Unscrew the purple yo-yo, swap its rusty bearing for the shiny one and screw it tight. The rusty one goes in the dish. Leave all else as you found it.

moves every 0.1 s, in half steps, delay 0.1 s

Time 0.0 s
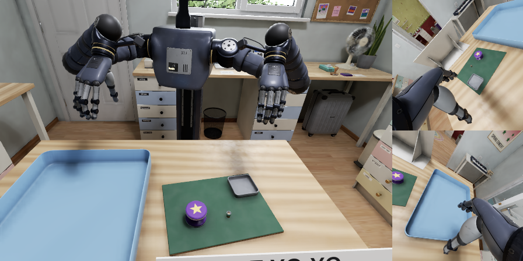C532 R435567386500600500478500403096t515488623i521606624m504606625r487607622l472604602e384555456 L551568390500600500522500598096t515512623i521394624m504394625r488393622l472396602e606567456

hold
R500496500 L500496500
R500486500e500488500 L500486500e500486500
R500474500e500474500 L500474500e502472502
R500464502e500462500 L500464502e500462502
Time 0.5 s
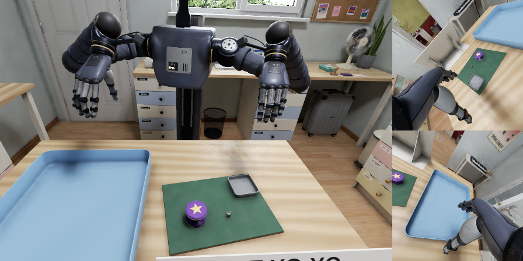C532 R435564386500600500478500403096t515488623i521606624m504606625r487607622l472604602e384552456 L551565390500600500522500598096t515512623i521394624m504394625r488393622l472396602e606564456

R500454502e500456500 L500454502e498458498
R500444502e502450498 L500444500e497454493
R500450500e502454498 L500450500e497456495
R500456500e500456500 L500456500e498458498
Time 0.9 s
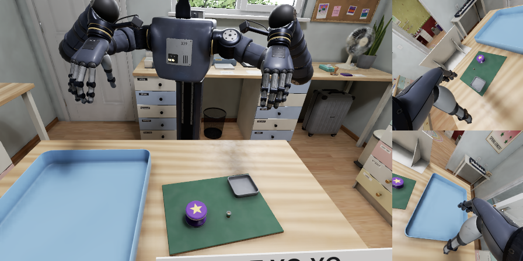C532 R435554386500600500478500403096t515488623i521606624m504606625r487607622l472604602e384544456 L551555390500600500522500598096t515512623i521394624m504394625r488393622l472396602e606556455

R500462500e500460500 L500462500e502460502
R500458500e500458500 L500458500e500458500
R500458500e500458500 L500458502e500458500
R500458500e500460500 L500460502e500460500
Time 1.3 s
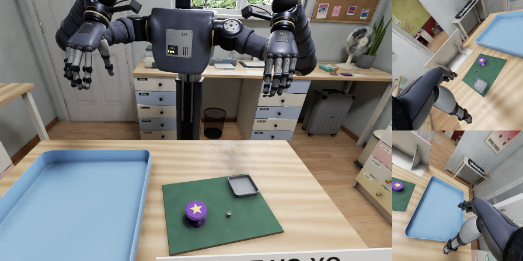C532 R435544386500600500478500403096t515488623i521606624m504606625r487607622l472604602e384532456 L551545390500600500522500598096t515512623i521394624m504394625r488393622l472396602e606545455

R500462500e500462500 L500462500e500462500
R500460500e500462500 L500460500e500460500
R500462500e500462500 L500462500e500460500
R500464500e500462500 L500462500e500462500
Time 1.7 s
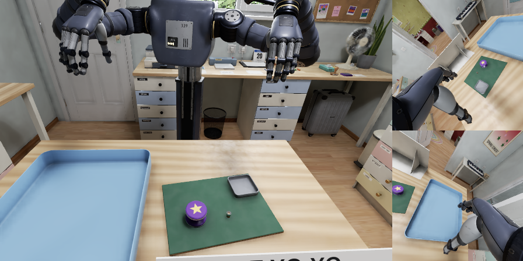C532 R435536386500600500478500403096t515488623i521606624m504606625r487607622l472604602e384526456 L551537390500600500522500598096t515512623i521394624m504394625r488393622l472396602e606538455

R500464502e500462500 L500464500e500462500
R498468502e498466502 L500468500e501464504
R500478500e498474502 L500480500e505470509
R500492500 L498492500
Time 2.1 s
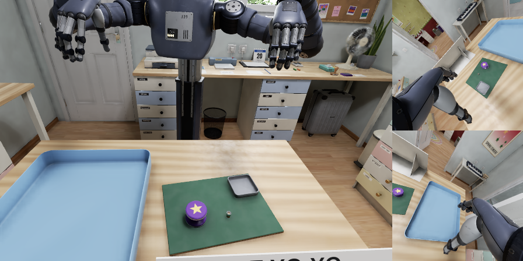C532 R435529386500600500478500403096t515488623i521606624m504606625r487607622l472604602e384518456 L551530390500600500522500598096t515512623i521394624m504394625r488393622l472396602e606530455

hold
hold
L500498500
hold
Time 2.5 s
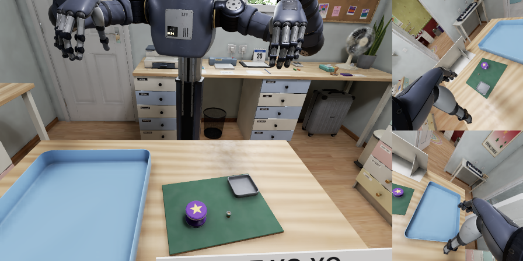C532 R435529386500600500478500403096t515488623i521606624m504606625r487607622l472604602e384517456 L551530390500600500522500598096t515512623i521394624m504394625r488393622l472396602e606528456

B501500502
B508500512
B519501530
R503502492 L503504494 B530501547
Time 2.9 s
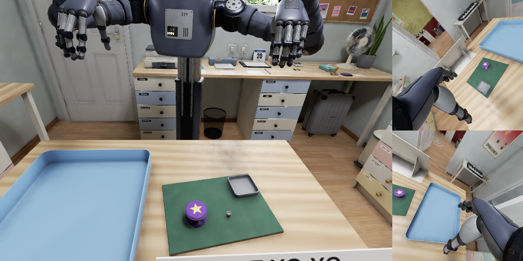C532 R438528384500600500480500402096t515488623i521606624m504606625r487607622l472604602e384516453 L554529391500600500520500598096t515512623i521394624m504394625r488393622l472396602e607528456

B536502554
B535502553
R502500499 B529501544
B519501528
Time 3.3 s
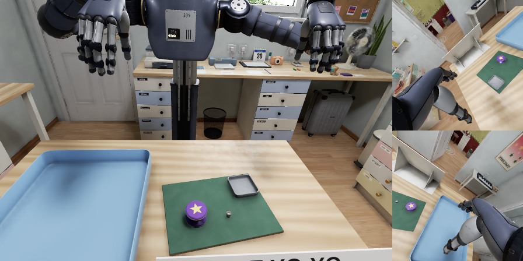C532 R461529360500600501496501400096t515488623i521606624m504606625r487607622l472604602e396516424 L574530386500600500504500600096t515512623i521394624m504394625r488393622l472396602e615528462

hold
R491494512 L493492508
R493496508
hold
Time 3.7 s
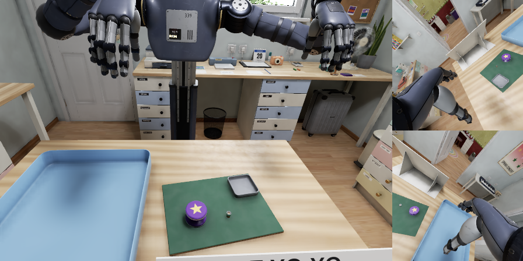C532 R465528358500600500499500400096t515488623i521606624m504606625r487607622l472604602e400516415 L577529387500600500500500600096t515512623i521394624m504394625r488393622l472396602e617528463

hold
hold
hold
hold
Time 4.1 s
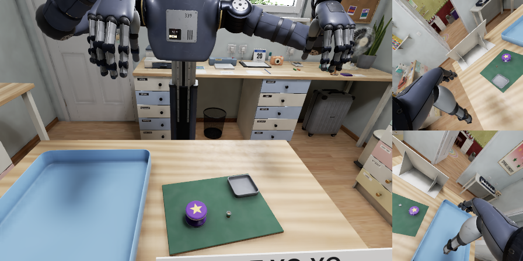C532 R465529358500600500499500400096t515488623i521606624m504606625r487607622l472604602e400516415 L577530387500600500500500600096t515512623i521394624m504394625r488393622l472396602e617528463

hold
hold
hold
Rr500497501
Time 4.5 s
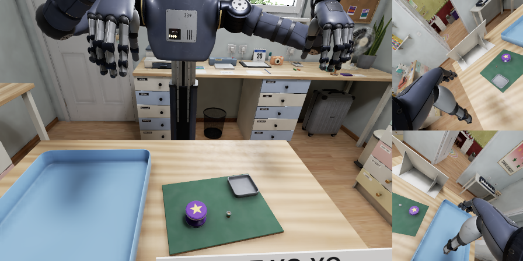C532 R465529358500600500499500400096t515488623i521606624m504606625r487607622l472604602e400516415 L577529387500600500500500600096t515512623i521394624m504394625r488393622l472396602e617528463

Ri501500500m501500500r500476499l501488505
Ri502500500m502500500r501442481l504457504
Rr502440455l507437481
Ri502500500r503461449l506450456
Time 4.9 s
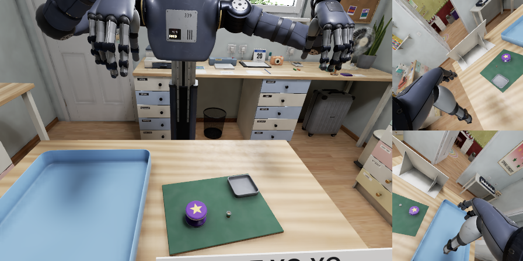C532 R465529358500600500499500400096t515488623i522605624m505606625r487563614l474575609e400516415 L577529387500600500500500600096t515512623i521394624m504394625r488393622l472396602e617528463

Rl503477457
Rr501499488l500498475
Rr500499497l500500494
Rr500501496l500501496
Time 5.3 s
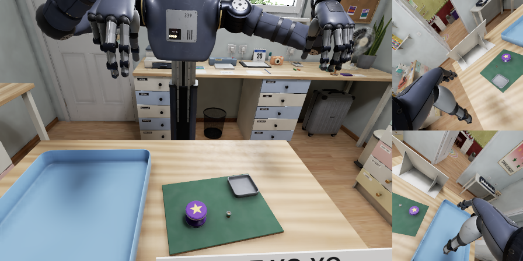C532 R465529358500600500499500400096t515488623i524605624m506606625r490539570l478538562e400516415 L577529387500600500500500600096t515512623i521394624m504394625r488393622l472396602e617528463

R499504497499500497500
R500512494499500493500r500500499l501500498
R499520491498500488500r500500499l501500500
R497528486498500484500
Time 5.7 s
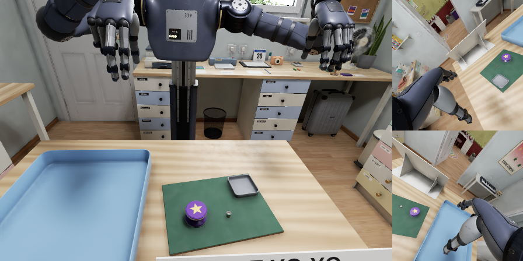C532 R465530357504600499500499400096t515488623i524605624m506606625r490540567l479539560e399518415 L577529387500600500500500600096t515512623i521394624m504394625r488393622l472396602e617528463

R493538480496502477500r500501499
R491546479494502472500
R489550480491502468500
R484554481490504466500
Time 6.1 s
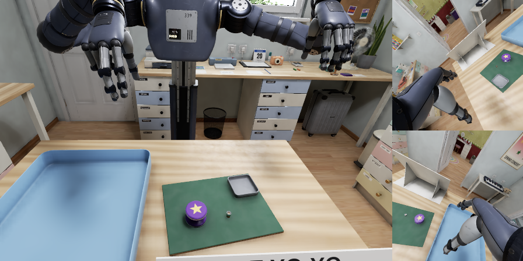C532 R465539353522598496498496400096t515488623i524605624m506606625r490540566l479539560e394527419 L577529387500600500500500600096t515512623i521394624m504394625r488393622l472396602e617528463

R477556482489506463500e455558547
R471556486487506462500e452558556
R464556492485508462500e451558564
R460552499486508460500
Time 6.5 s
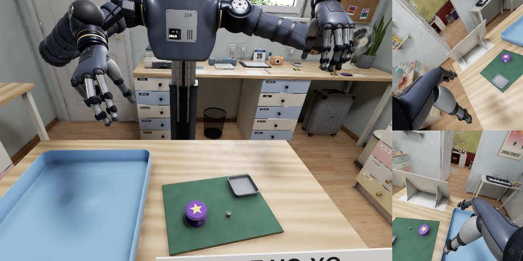C532 R460551348547587486492489401096t515488623i524605624m506606625r490540566l479539560e385540429 L577529387500600500500500600096t515512623i521394624m504394625r488393622l472396602e617528463

R451548508483508461500
R448544518482506465500
R448536529481506467500e452530588
R448528539478504468500
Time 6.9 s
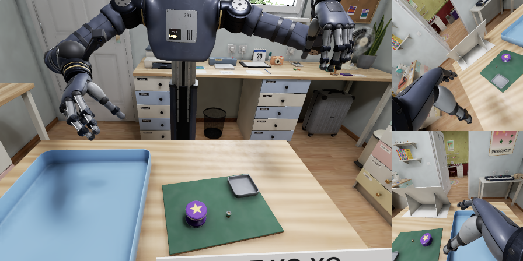C532 R450561350568568473482480404096t515488623i524605624m506606625r490540566l479539560e374552446 L577529387500600500500500600096t515512623i521394624m504394625r488393622l472396602e617528463

R448522548480500470500
R454514555481498473500
R460506562480496475500
R465502566481492477500
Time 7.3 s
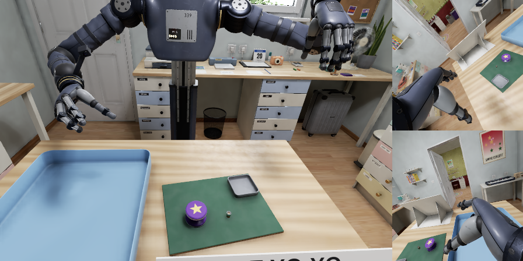C532 R440564361581547464476470408096t515488623i524605624m506606625r490540566l479539560e364554466 L577529387500600500500500600096t515512623i521394624m504394625r488393622l472396602e617528463

R472496569484490481500
R480492567485488483500e470468553
R488490566487486484500
R492490564489484485500
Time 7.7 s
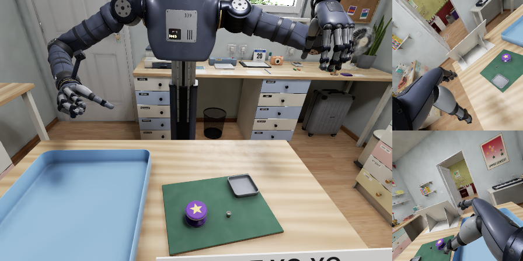C532 R434562378590529467479461410096t515488623i524605624m506606625r490540566l479539560e356548483 L577529387500600500500500600096t515512623i521394624m504394625r488393622l472396602e617528463

R495488556491486486500
R496490548492488488500e488478523
R499492540495488491500e493484519
R499492530496490494500e494486510
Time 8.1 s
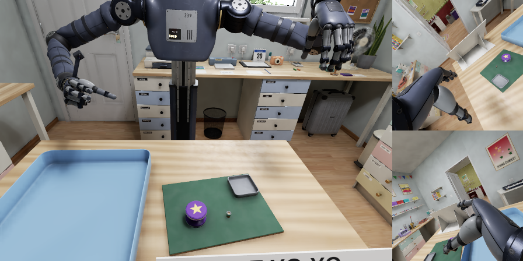C532 R433560389594520473483457411096t515488623i524605624m506606625r490540566l479539560e353543488 L577529387500600500500500600096t515512623i521394624m504394625r488393622l472396602e617528463

R500494517497494497500e496490505
R500498506499498497500e497494501
R501500503
hold
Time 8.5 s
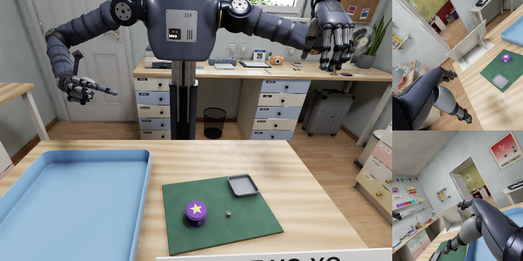C532 R433558392596517476485456411096t515488623i524605624m506606625r490540566l479539560e352541489 L577529387500600500500500600096t515512623i521394624m504394625r488393622l472396602e617528463

R500500500
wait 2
Li501500500r500508501l500501501
Li502500500m501500500r500538496l502520507
Li502500500m502500500r502563471l505552499
Lr502554450l507563471
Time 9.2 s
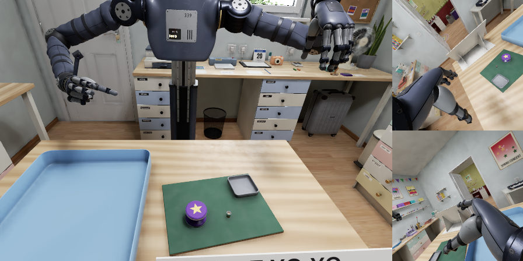C532 R433558392596517476485456411096t515488623i524605624m506606625r490540566l479539560e352541489 L577529387500600500500500600096t515512623i522395624m505394625r487418621l473408607e617528463

Lr502527451l505542452
Lr501505472
Ll500500484
Ll501500498
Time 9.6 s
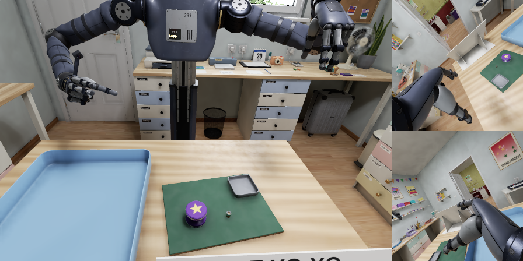C532 R433558392596517476485456411096t515488623i524605624m506606625r490540566l479539560e352541489 L577529387500600500500500600096t515512623i523394624m506394625r490460568l478461563e617528463

L491506494t500499500i501504501m500501500r500500499l501500497
L478520485500502500500t500490503i500508503m500505501r500500498
L457536472500506500500t500497501i500503501m500503500r500500499
L441552459500506500500t500492502i500505501m500505500r500500499
